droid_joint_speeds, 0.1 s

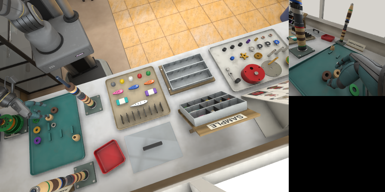R joints 1 28 -42 124 86 61 -91, 420 -112 805, 2 50 -87, 100 -2 0, 25, tips 12 14 105, 13 65 106, 5 37 62. Torso joints 445. Base. Camera 792 232 1419, -34 11 -93, 45 89 -6

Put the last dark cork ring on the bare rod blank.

[0.00, 0.00, 0.00, 0.00, 0.00, 0.00, 0.00, 0.69, 0.000, 0.000, 0.000, 0.000, 0.000, 0.000, 0.000, 0.000, 0.000, 0.000, 0.000, 0.000, 0.00]
